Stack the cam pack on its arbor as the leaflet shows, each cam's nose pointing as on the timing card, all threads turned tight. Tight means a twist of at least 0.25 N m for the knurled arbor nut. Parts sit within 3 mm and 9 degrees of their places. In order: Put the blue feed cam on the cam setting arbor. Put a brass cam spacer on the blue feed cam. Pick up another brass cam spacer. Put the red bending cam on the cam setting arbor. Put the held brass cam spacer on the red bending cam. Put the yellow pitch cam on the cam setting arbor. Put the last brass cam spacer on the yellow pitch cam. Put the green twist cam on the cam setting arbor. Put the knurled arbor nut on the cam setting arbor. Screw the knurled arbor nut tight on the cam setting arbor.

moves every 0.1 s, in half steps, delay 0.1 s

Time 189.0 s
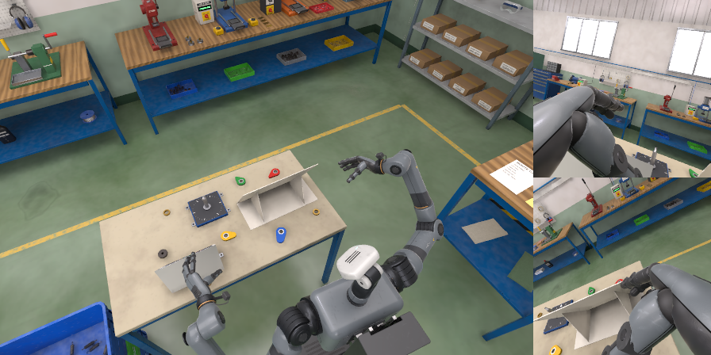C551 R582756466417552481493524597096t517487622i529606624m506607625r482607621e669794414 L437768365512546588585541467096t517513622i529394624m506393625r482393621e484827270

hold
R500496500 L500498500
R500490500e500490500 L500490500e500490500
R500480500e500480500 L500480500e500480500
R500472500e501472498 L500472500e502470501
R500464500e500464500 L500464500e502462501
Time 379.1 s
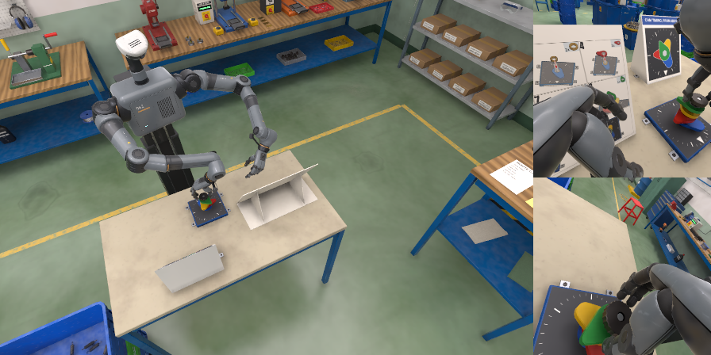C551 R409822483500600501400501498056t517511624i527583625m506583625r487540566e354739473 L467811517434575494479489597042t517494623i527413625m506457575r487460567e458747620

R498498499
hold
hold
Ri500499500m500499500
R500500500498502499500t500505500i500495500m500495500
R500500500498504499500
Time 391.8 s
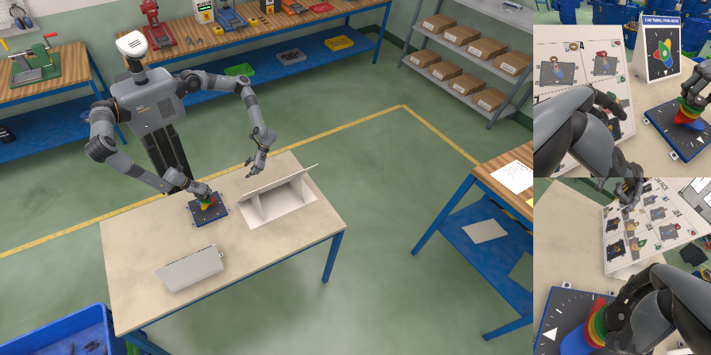C551 R409823483500600501600500496039t516518624i526574625m506573625r486543556e335705458 L467811516434575494479489597042t517494623i527413625m506457575r487460567e458747620

R498500501498492501500t499499500i500500499m500501500
R498500501500494500500t499498500i500501500m500501500
R498500501500494500500t499498500i500501500m500502500
R499500502500476500500t499498500i500502500m500502500
R501498504502450499500t500495500i500505500m500506500r500499502
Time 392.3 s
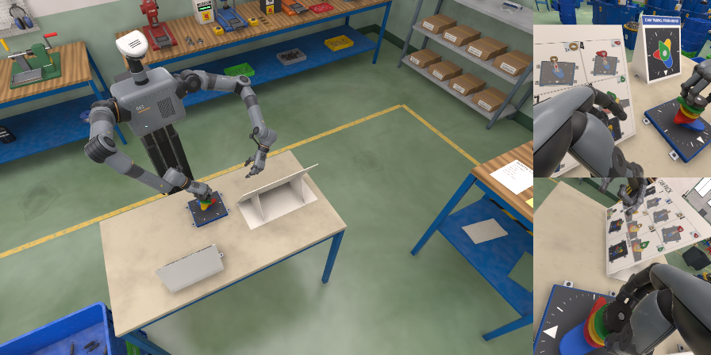C551 R409823483500600500600500500044t516516624i526577625m506575625r486543556e334706458 L467811517434575494479489597042t517494623i527413625m506457575r487460567e458747620

R501498502501424498500t500495500i501507500m500508500r500499505
R499500496498404499500t501496500i500505500m500506500r500497506
R498500493500394500500r500498506
R499500496502392499500t501500500r500499505
R502498501502392499500r500500504
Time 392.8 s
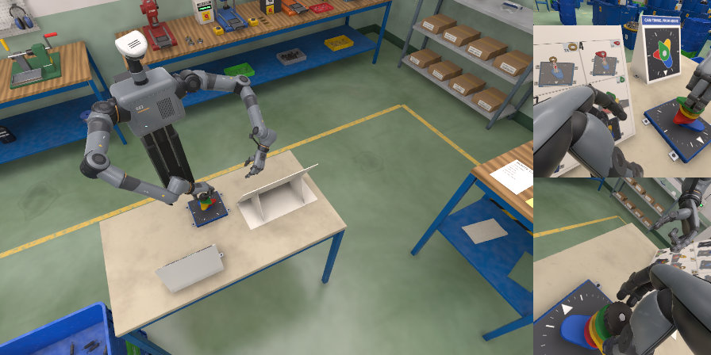C551 R408823483499600499575501567056t516510624i527583625m506583625r487540562e322726454 L466811516434575494479489597042t517494623i527413625m506457575r487460567e458747620

R504498501501394498500
R504498501500394500500
R502500501500392500500
R502498501500392500500
R501498502500392500500e588494556
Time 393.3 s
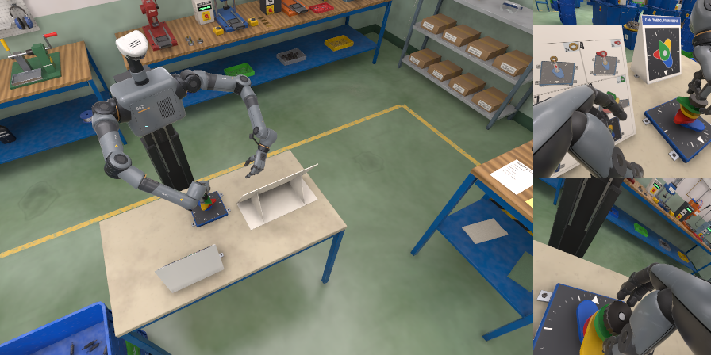C551 R408823482500600500484500599056t517511624i527583625m506583625r487540566e341734462 L467811517434575494479489597042t517494623i527413625m506457575r487460567e458747620

R501498502498392499500
R501500502498392499500
R500500500498392501500
R500498500498392499500
R500498500498392499500
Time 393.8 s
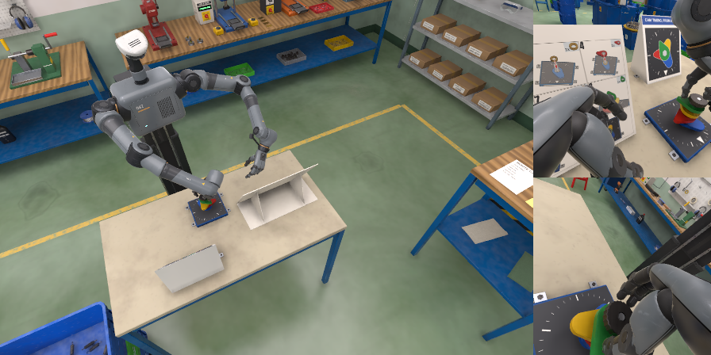C551 R408823483500600500408500540056t517511624i527583625m506583625r487540566e360731475 L467812517434575494479489597042t517494623i527413625m506457575r487460567e458747620

R500500500498392499500
R499500502500394500500e524448518
R499498502500394500500
R498498499500394500500e502452499
R498500499500394500500e493464489
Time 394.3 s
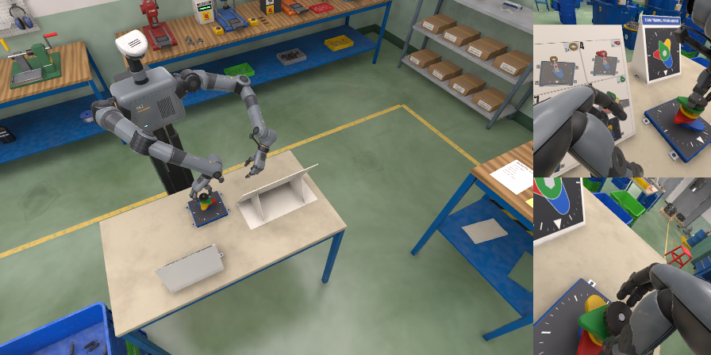C551 R409823483501600500417501444056t517511624i527583625m506583625r487540566e366719480 L467811517434575494479489597042t517494623i527413625m506457575r487460567e458747620

R498500499500394500500e481464480
R498498499500398500500
R500498500501414498500
R499500502501434498500
R499500502500464500500
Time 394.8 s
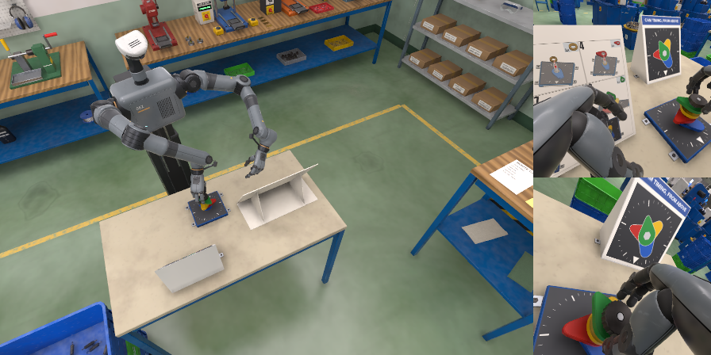C551 R409823483500600500498500400056t517511624i527583625m506583625r487540566e363708476 L467811517434575494479489597042t517494623i527413625m506457575r487460567e458747620

hold
R500500500500500500500
hold
Rt500503500i500497500m500497500
R500498500500504500500t500505500i500495500m500495500
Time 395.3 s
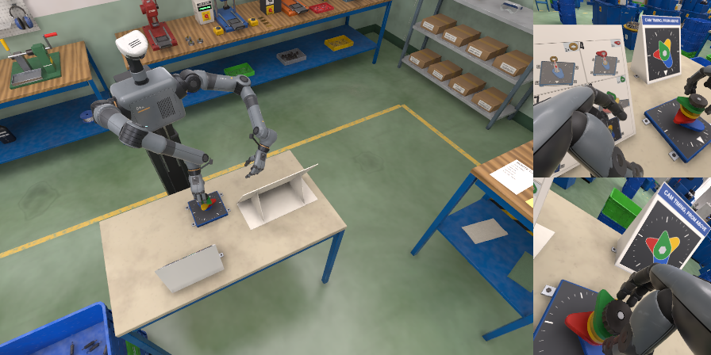C551 R409823483500600500514500401056t517511624i527583625m506583625r487540566e362705476 L467811517434575494479489597042t517494623i527413625m506457575r487460567e458747620

R500498500498506499500m500495500
Rt500504500i500495500m500495500
Rt500504500i500495500m500494500
Rt500504500i500495500m500495500
R498500499t500499500i500501500m500494500
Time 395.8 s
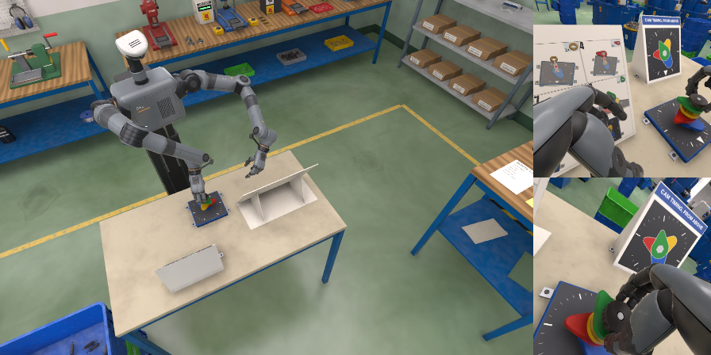C551 R409823483500600500512499401044t517516624i526577625m506576625r487540566e362705476 L467811517434575494479489597042t517494623i527413625m506457575r487460567e458747620

Rt500500499i500499500m500499500
R500500500500504500500t501508499i500496500m500497499r500500499
R500500500500522500500t501517497i499492499m500494497r500500497
R500500500500546500500t502523496i499489498m500490497
R500500500500574500500t502521496r500500497
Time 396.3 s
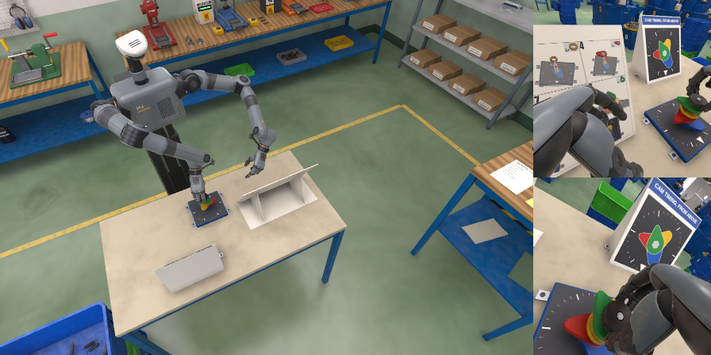C551 R408823483500600500500500400040t516518623i526575625m506573624r487540565e362707476 L467811517434575494479489597042t517494623i527413625m506457575r487460567e458747620

R502500499500594500500t503522496i499489498m500490497r500500497
R502500499500602500500
R502500499500602500500r500500497
R502500499500602500500r500500497
R502500499500604500500
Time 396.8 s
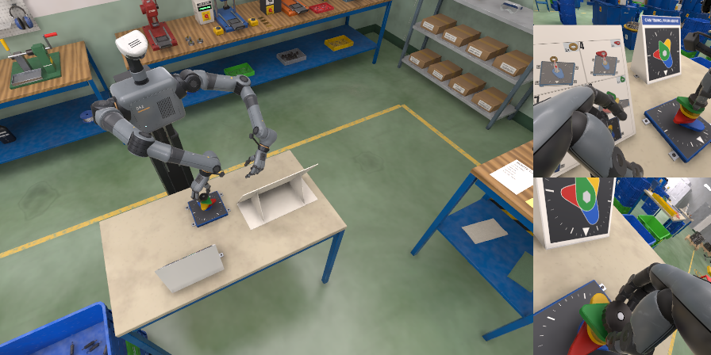C551 R408823483500600500422500437039t515518623i526575625m506572624r487540560e364720477 L467811517434575494479489597042t517494623i527413625m506457575r487460567e458747620

R501500496498604499500
R501500496498602499500r500501498
R501500496500602500500
R501500496500604500500
R499500496500604500500t505521496r500502499
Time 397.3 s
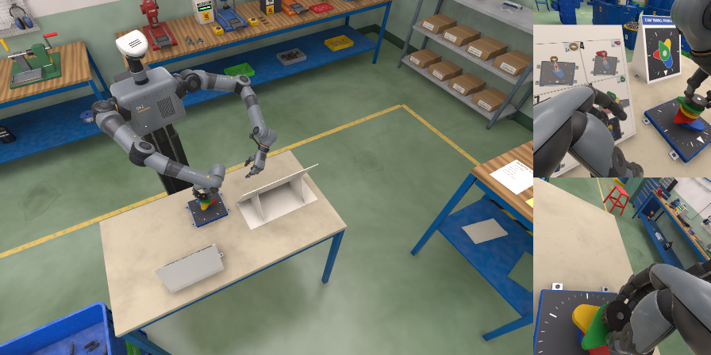C551 R409823483500600500407500538039t515518623i526575625m506572624r487541557e359735475 L467811517434575494479489597042t517494623i527413625m506457575r487460567e458747620

R499500496500604500500
R499498498500604500500
R499498498500604500500
R497500497500604500500
R496498499500604500500
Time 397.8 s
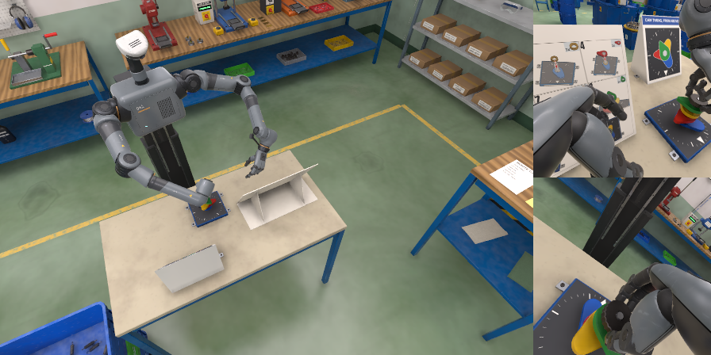C551 R409823483499600499470500595039t517518624i526575625m506572624r486543556e345739466 L467812517434575494479489597042t517494623i527413625m506457575r487460567e458747620

R496498499500604500500
R496498501502604499500
R496498501501604498500
R495498503500602500500e431466479
R497498503501592498500
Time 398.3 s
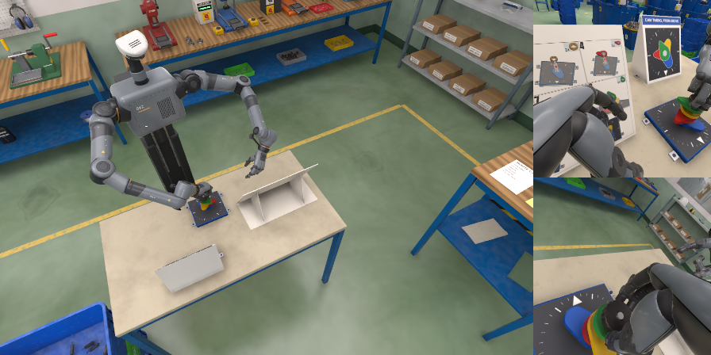C551 R409823482499600500569501573039t516518624i526575625m506572624r486543556e318735455 L467811516434575494479489597042t517494623i527413625m506457575r487460567e458747620

R497498503501580498500
R496500505500572500500
R498500508502560501500
R497500511502550499500e609374527
R496500505500536500500e604394537
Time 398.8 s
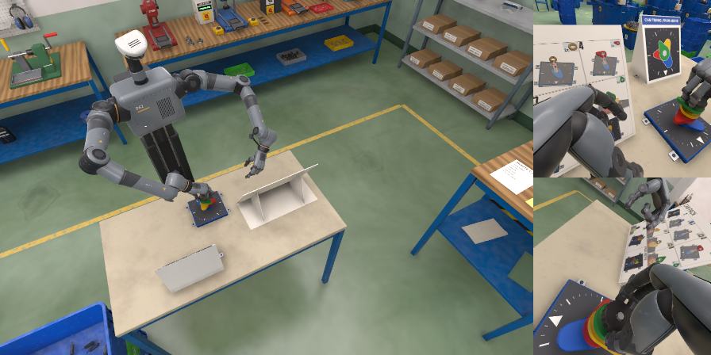C551 R409823482500600501597500522039t516518624i526574625m506572624r486543556e324718454 L467811516434575494479489597042t517494623i527413625m506457575r487460567e458747620

R496500501498518501500
R495498503
hold
hold
hold
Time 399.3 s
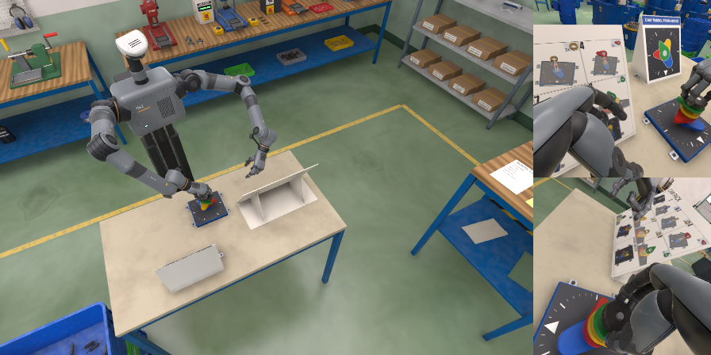C551 R409823482500600501599500510039t517518624i526575625m506572624r486543556e337704459 L467811516434575494479489597042t517494623i527413625m506457575r487460567e458747620

Re487508494
Re476518489
Re476518489
Re476516489
hold
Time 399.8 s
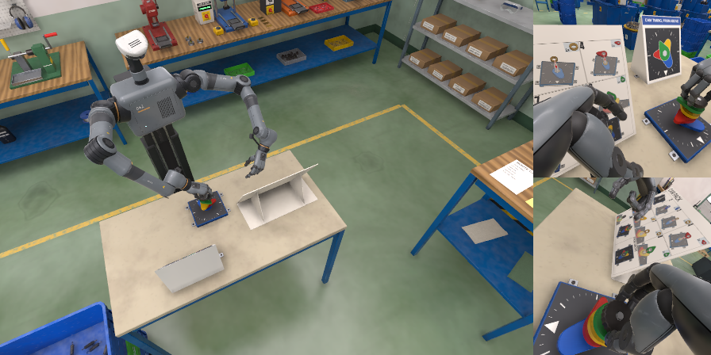C551 R409823482500600501599500510039t517518624i526575625m506572624r486543556e332708457 L467811516434575494479489597042t517494623i527413625m506457575r487460567e458746620

Re478514491
hold
hold
hold
R498500506500496500500t502515497i499492498m500493498
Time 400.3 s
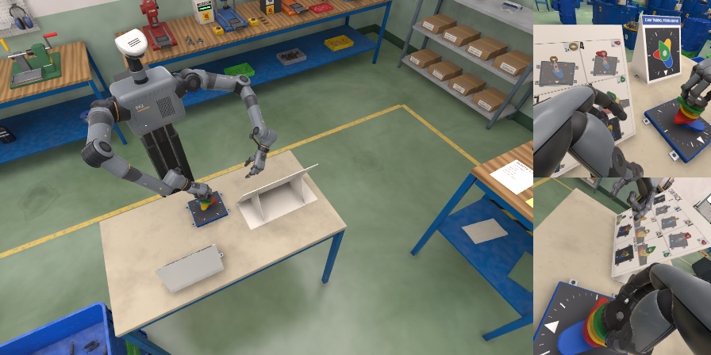C551 R409823482500600501599500510039t517518624i526575625m506572624r486543556e330710456 L467812516434575494479489597042t517494623i527413625m506457575r487460567e458746620

R499500504500494500500t501504500i500498500m500498500
Rt500499500i500501500m500501500
R499500504501492498500t500499500i500501500m500502500
R498500506501474498500t500499500i500502500m500502500
R499498504498450499500t500498500i500503500m500502500
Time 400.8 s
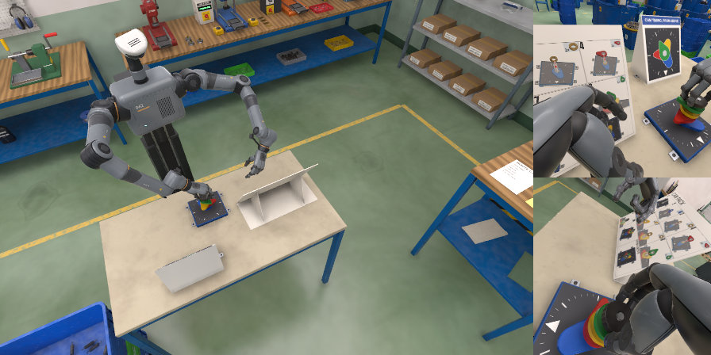C551 R409823482500600501599500517043t517516624i526577625m506574625r486543556e329711455 L467811517434575494479489597042t517494623i527413625m506457575r487460567e458746620

R500498500498424499500t500495500i501506500m500507500r500499502
R501500498501404498500t500493500m500509500r500499505
R499500496502394499500t500494499m500507500r500499505
R501500498502392499500t500498500m500503500r500499505
R504500501500394500500t500501500r500499505
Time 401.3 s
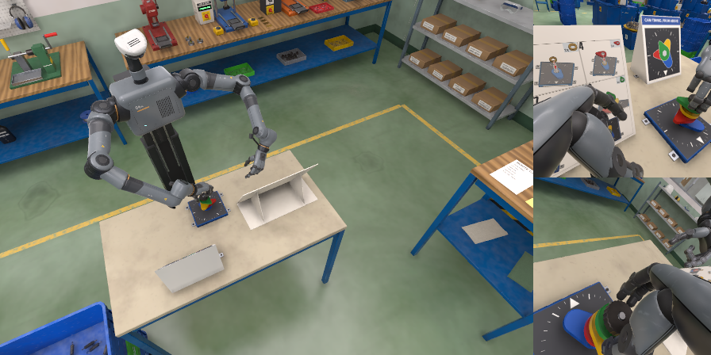C551 R408823482500600501548500588058t517509623i527583625m506583625r487541562e327729456 L467811516434575494479489597042t517494623i527413625m506457575r487460567e458746620

R503498503500394500500r500499505
R502498501500392500500
R500500500498392499500
R500500500498392499500
R502498501498394499500
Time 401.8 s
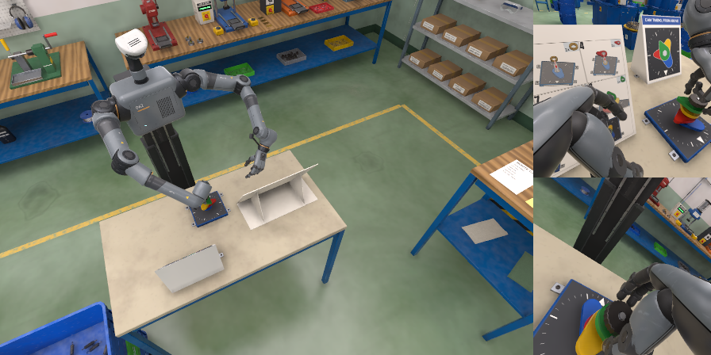C551 R408823482500600500452500588056t517510624i527583625m506583625r487540566e350733467 L467811517434575494479489597042t517494623i527413625m506457575r487460567e458746620

R501498502498394499500
R501500502498392501500e562476552
R500500500498392501500
R501498498498392499500
R500500500498392499500
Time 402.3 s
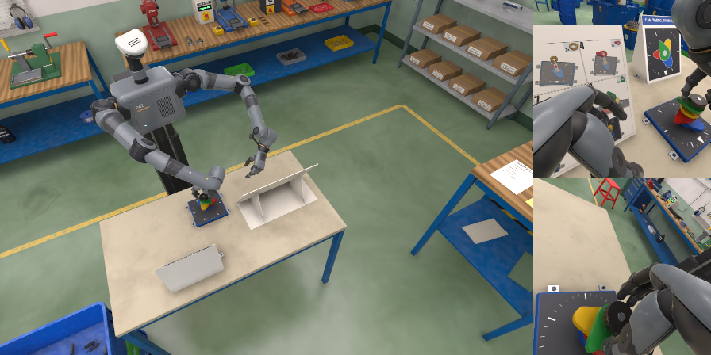C551 R409823483500600500402500517056t517510624i527583625m506583625r487540567e362729477 L467811517434575494479489597042t517494623i527413625m506457575r487460567e458746620

R498500499500392500500
R498500499500392500500e509456505
R499498498498394499500
R500498500498394499500e493458488
R499500502500394500500e480474475
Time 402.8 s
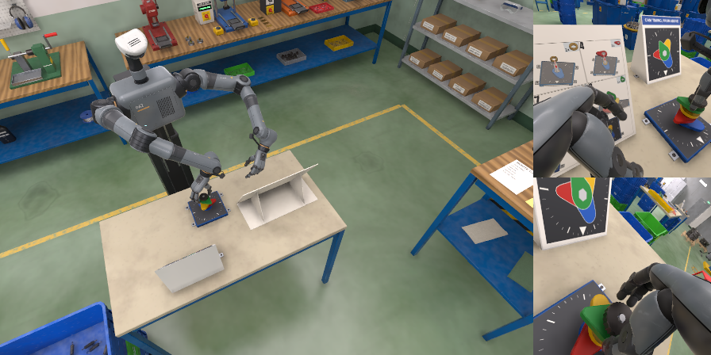C551 R409823482500600500441500419056t517510624i527583625m506583625r487540567e366715479 L467812517434575494479489597042t517494623i527413625m506457575r487460567e458746620

R500500500501396498500
R498500499501398498500
R498500501500412500500
R499498502500434500500
R500498500500464500500
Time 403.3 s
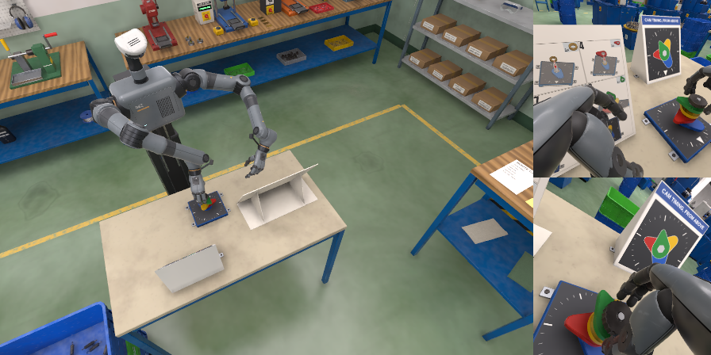C551 R409823483500600500523500403056t517510624i527583625m506583625r487540567e362704476 L467811517434575494479489597042t517494623i527413625m506457575r487460567e458746620

R498500499
hold
hold
R500500500500504500500t500502500i500497500m500497500
R500500500502506501500t500505500i500495500m500495500
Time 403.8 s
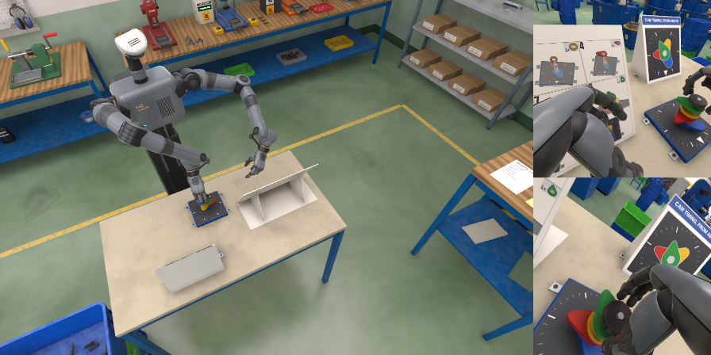C551 R409823483500600500527500404056t517510624i527582625m506583625r487540567e362704476 L467811517434575494479489597042t517494623i527413625m506457575r487460567e458746620

Rm500495500
Rt500504500i500495500m500495500
Rt500504500i500495500m500495500
Rt500504500i500495500m500495500
Rt500499500i500499500m500495500
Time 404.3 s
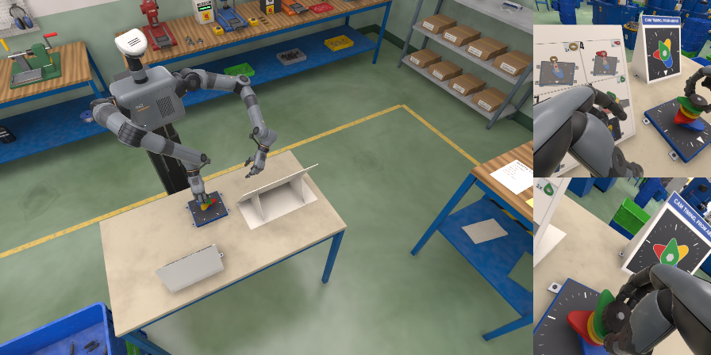C551 R409823483500600501525501403044t517515624i526576625m506576625r487540567e362704475 L467811517434575494479489597042t517494623i527413625m506457575r487460567e458746620

R500500500500504500500i500501500m500495500
R500500500500522500500t500504499i500498499m500498499
R500500500498546499500t501513498i499493499m500495498r500500498
R500500500498574499500t501521496i499490498m500492497r500500497
R502498501500594500500t502522496i499490498m500491497
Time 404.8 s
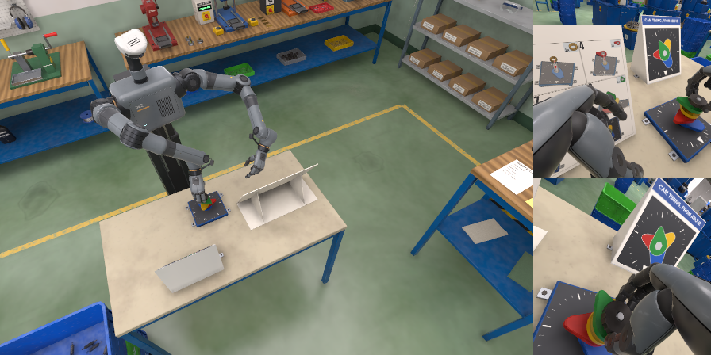C551 R408823482500600500501500400040t516516623i526574624m506572624r487540566e362706476 L467811517434575494479489597042t517494623i527413625m506457575r487460567e458746620

R504498499500602500500t503522496i499489498m500490497r500500497
R504498499500604500500t504522496r500500497
R502498499500604500500
R503498497500604500500t506522496r500500497
R505498497498604499500
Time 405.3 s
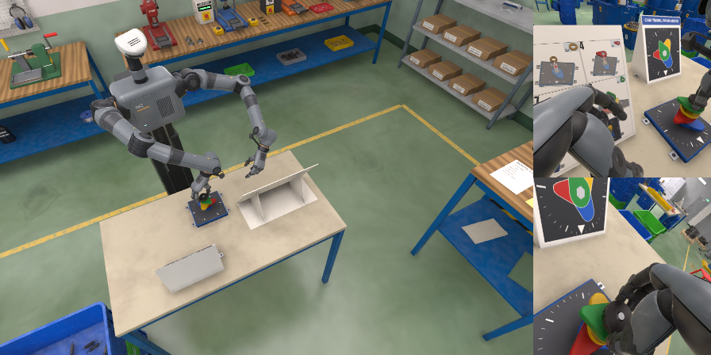C551 R408823483500600500419500442039t515518623i526574624m506572624r487540561e364721477 L467811517434575494479489597042t517494623i527413625m506457575r487460567e458746620

R503498497498604499500
R504498495500604500500t505521496i499488498r500501497
R502498494500604500500
R502498494500604500500
R502498494500604500500
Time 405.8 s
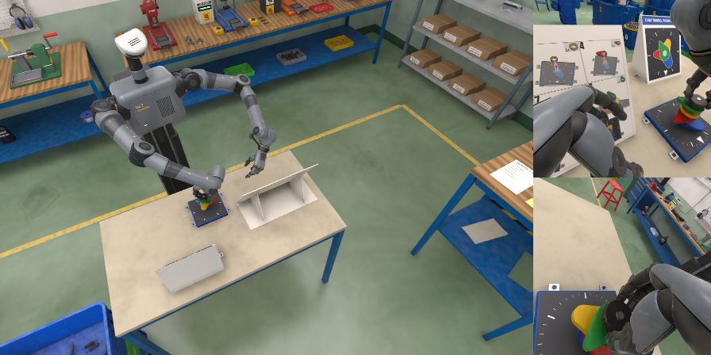C551 R409823483500600500410500543039t516518624i526575625m506572624r487541557e358736475 L467811517434575494479489597042t517494623i527413625m506457575r487460567e458746620

R500498494498604499500r500501499
R500498494500604500500
R499498496500604500500
R499498496500606500500
R497498497500606500500
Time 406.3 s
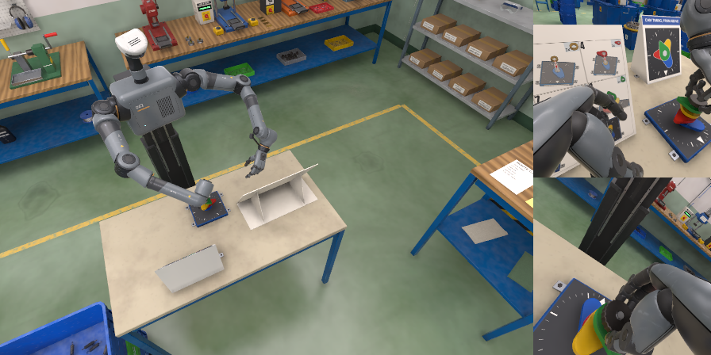C551 R409824483500600499474501597039t517518624i526575625m506572624r486542556e344739466 L467812517434575494479489597042t517494623i527413625m506457575r487460567e458746620

R497496497500604500500
R496498499500604500500
R496498499501604498500
R496496501501604498500
R495498503501600498500
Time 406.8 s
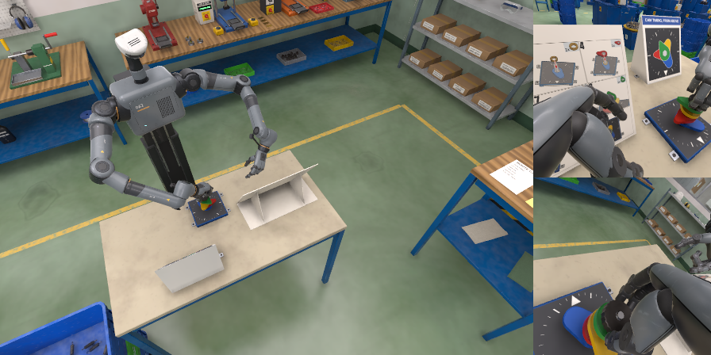C551 R409824482499600499566501575039t517518624i526575625m506572624r486542556e320738457 L467812516434575494479489597042t517494623i527413625m506457575r487460567e458746620

R497498503500584500500e509418484
R498498506502566501500
R497498503502542499500
hold
hold
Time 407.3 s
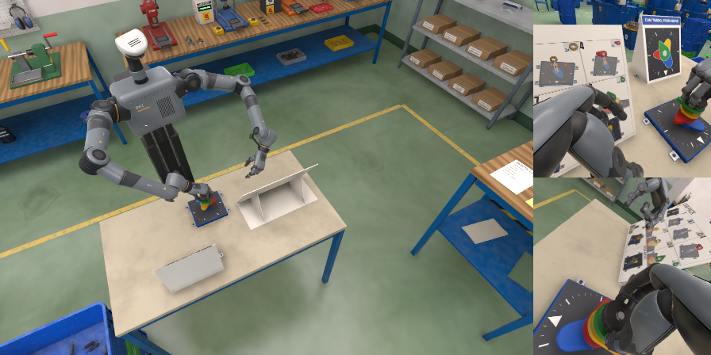C551 R409824482500600500597500524039t516518624i526574625m506572624r486542556e323719454 L467812516434575494479489597042t517494623i527413625m506457575r487460567e458746620

hold
R499498504500496500500t503513498i499493499m500494499
R499498504500494500500t500502500i500499500m500499500
Rt500499500i500501500m500501500
R499498504500494500500t500499500i500501500m500501500
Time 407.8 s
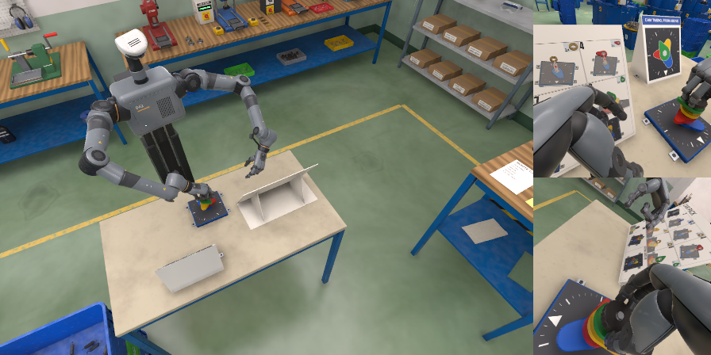C551 R409824482500600501596500526041t516516624i526576625m506573625r486542556e322720454 L467811516434575494479489597042t517494623i527413625m506457575r487460567e458746620

R501498504500476500500t500498500i500502500m500502500
R501498502498456499500t500498500i500502500m500502500
R499498498499434498500t500494500i501507500m500509500r500499503
R501500498501418498500m500510500r500498506
R502500499501408498500t500496500m500507500r500497507
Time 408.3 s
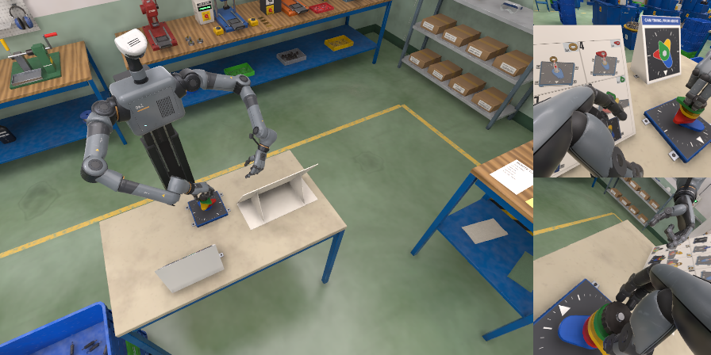C551 R408823482500600500574500568054t516510624i527582625m506581625r487541559e316736455 L467811517434575494479489597042t517494623i527413625m506457575r487460567e458746620

R504500501500402500500t501500500i500501500r500499506
R502500501500400500500r500500505
R500500500498400499500
R500500500498402499500
R500500500498402501500
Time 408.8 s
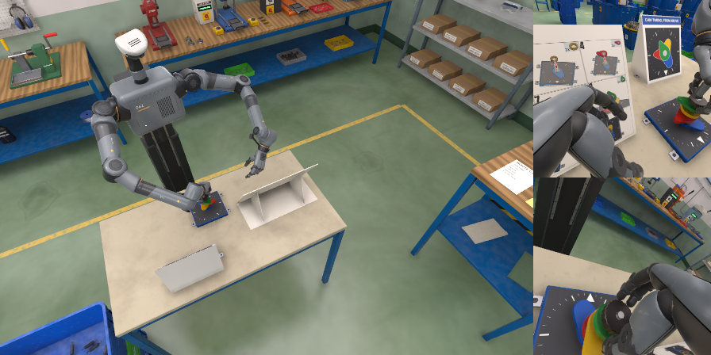C551 R409823482501600500500500600056t517510624i527583625m506583625r487540566e332741461 L467812517434575494479489597042t517494623i527413625m506457575r487460567e458746620

R501500498498400501500
R501500498498400501500
R501500498496400501500
R499500498496400499500
R497500497496400499500
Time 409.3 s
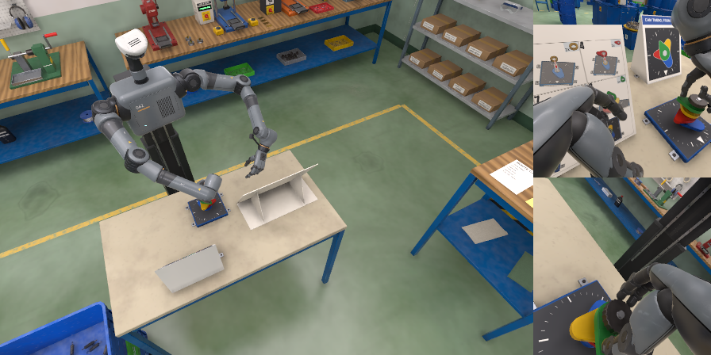C551 R409823483500600501420500560056t517510624i527583625m506583625r487540566e354739472 L467812517434575494479489597042t517494623i527413625m506457575r487460567e458746620

R499500498496400499500
R499500496496400499500
R499500498498400499500
R499500498498400501500
R499500498498402499500e516450503
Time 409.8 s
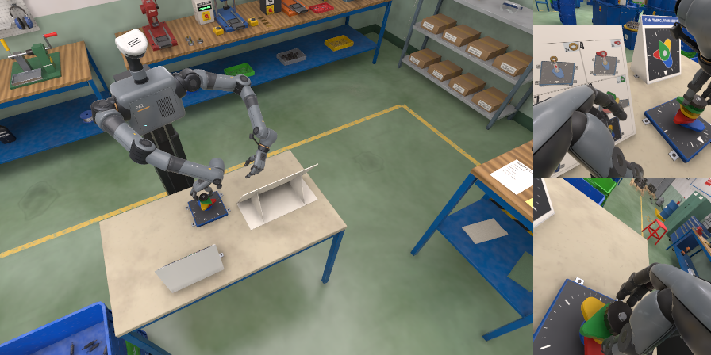C551 R409823483500600501404501470056t517510624i527583625m506583625r487540566e362730477 L467811517434575494479489597042t517494623i527413625m506457575r487460567e458746620

R498500499498416499500
R498498499500434500500
R500498500500460500500
hold
R500500500500498500500
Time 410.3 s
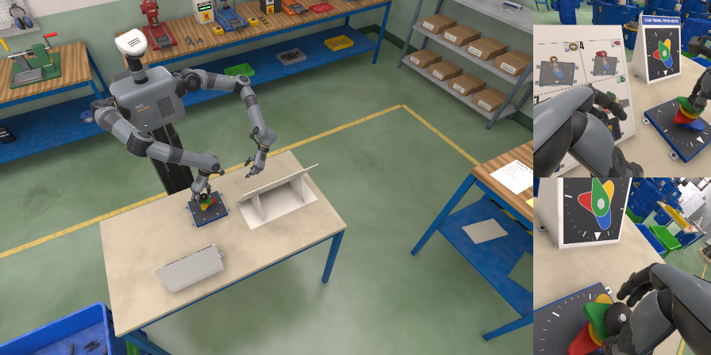C551 R409823482500600500439500421056t517510624i527583625m506583625r487540566e363719477 L467811517434575494479489597042t517494623i527413625m506457575r487460567e458746620

hold
Rt500501500i500499500m500498500
R498500499500504500500t500504500i500496500m500495500
R498500501500506500500m500495500
Rt500504500i500495500m500495500
R500500500t500504500i500495500m500495500
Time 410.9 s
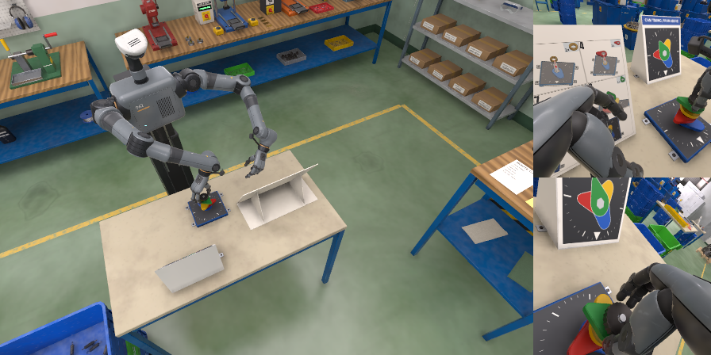C551 R409823482500600500437500422049t517513624i527579625m506579625r487540566e363720477 L467811517434575494479489597042t517494623i527413625m506457575r487460567e458746620

Rt500504500i499495500m500495500
Rt500504500i499494500m500495500
Rt500499500i499494500m500499500
R500500500500502500500t500504499i500498499m500498499
R500500500500520500500t501518497i499492498m500492497r500500498
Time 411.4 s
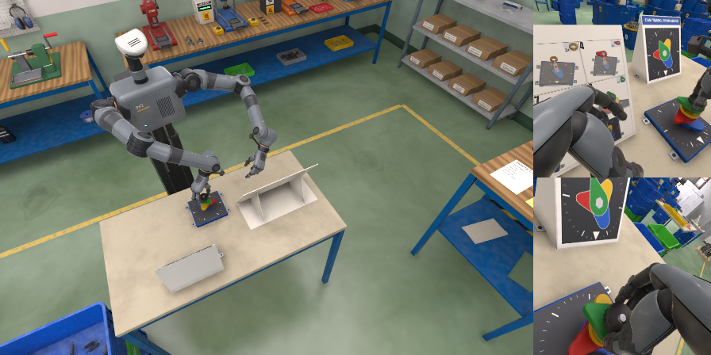C551 R409823482500600500437500423043t517515624i526573625m506575625r487540566e363720477 L467811517434575494479489597042t517494623i527413625m506457575r487460567e458746620

R501500502500544500500t502532492i499487496m500486495r500500497
R502500501500572500500t504536489i499483495m500483494
R500500500500596500500t504534490i499483496r500500497
R500500500500606500500t505534489i498481495m500481494r500500497
R502498501500608500500
